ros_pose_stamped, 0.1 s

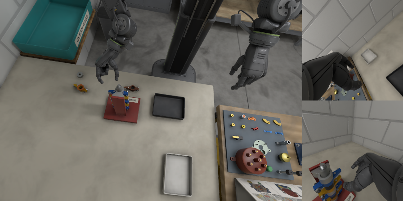R 524 -409 207, 53 23 -82, 41 -91 1, 28, tips 13 11 104, 13 67 105, 5 37 62, -8 34 55, -18 33 50. L 543 1 360, 0 0 -100, -100 0 0, 26, tips 12 -13 105, 13 -65 105, 5 -37 62, -9 -34 56, -18 -33 50. Base. Camera 823 -266 748, -40 5 -91, -11 99 11
right_pose: {position: {x: 0.5240, y: -0.4088, z: 0.2074}, orientation: {x: -0.932, y: -0.199, z: -0.296, w: 0.059}}
right_gripper: {position: 0.0281}
right_thumb: {thumb_x: 0.0127, thumb_y: 0.0111, thumb_z: 0.1043}
right_index: {index_x: 0.0128, index_y: 0.0669, index_z: 0.1052}
right_middle: {middle_x: 0.0051, middle_y: 0.0368, middle_z: 0.0621}
right_ring: {ring_x: -0.0082, ring_y: 0.0340, ring_z: 0.0555}
right_little: {little_x: -0.0177, little_y: 0.0328, little_z: 0.0501}
left_pose: {position: {x: 0.5425, y: 0.0006, z: 0.3602}, orientation: {x: -0.709, y: 0.706, z: 0.000, w: 0.000}}
left_gripper: {position: 0.0255}
left_thumb: {thumb_x: 0.0122, thumb_y: -0.0129, thumb_z: 0.1045}
left_index: {index_x: 0.0129, index_y: -0.0653, index_z: 0.1052}
left_middle: {middle_x: 0.0052, middle_y: -0.0368, middle_z: 0.0623}
left_ring: {ring_x: -0.0085, ring_y: -0.0340, ring_z: 0.0556}
left_little: {little_x: -0.0180, little_y: -0.0330, little_z: 0.0498}
base: {forward: 0.0000, left: 0.0000, turn_left: 0.000}

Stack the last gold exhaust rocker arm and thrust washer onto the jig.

right_pose: {position: {x: 0.5064, y: -0.4623, z: 0.1630}, orientation: {x: -0.934, y: -0.213, z: -0.282, w: 0.061}}
right_gripper: {position: 0.0279}
right_thumb: {thumb_x: 0.0126, thumb_y: 0.0121, thumb_z: 0.1043}
right_index: {index_x: 0.0131, index_y: 0.0667, index_z: 0.1052}
right_middle: {middle_x: 0.0051, middle_y: 0.0366, middle_z: 0.0616}
right_ring: {ring_x: -0.0082, ring_y: 0.0340, ring_z: 0.0553}
right_little: {little_x: -0.0173, little_y: 0.0328, little_z: 0.0495}
left_pose: {position: {x: 0.5430, y: 0.0007, z: 0.3600}, orientation: {x: -0.709, y: 0.705, z: 0.000, w: 0.000}}
left_index: {index_x: 0.0129, index_y: -0.0654, index_z: 0.1052}
left_middle: {middle_x: 0.0052, middle_y: -0.0368, middle_z: 0.0616}
left_ring: {ring_x: -0.0086, ring_y: -0.0338, ring_z: 0.0549}
left_little: {little_x: -0.0177, little_y: -0.0331, little_z: 0.0498}
